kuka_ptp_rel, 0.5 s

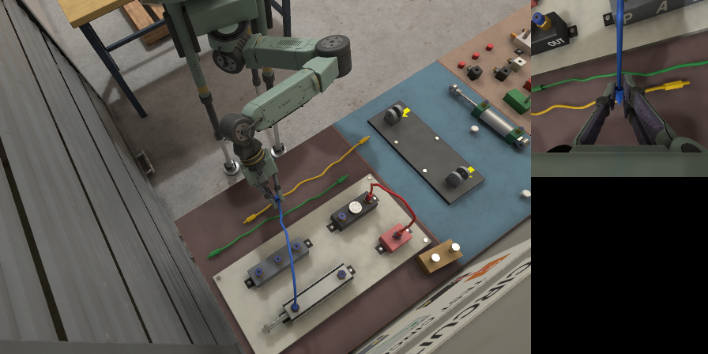R joints -49 106 76 117 101 95 -67, 748 -43 48, 48 18 -86, 4 -98 -19, 10. Torso joints 542. Base. Camera 1121 -121 960, -44 7 -90, 33 94 -9

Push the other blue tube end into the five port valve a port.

PTP_REL {A1 0.58, A2 1.90, A3 -1.77, A4 0.97, A5 11.89, A6 -5.76, A7 -5.26}
GRIP(0.0)
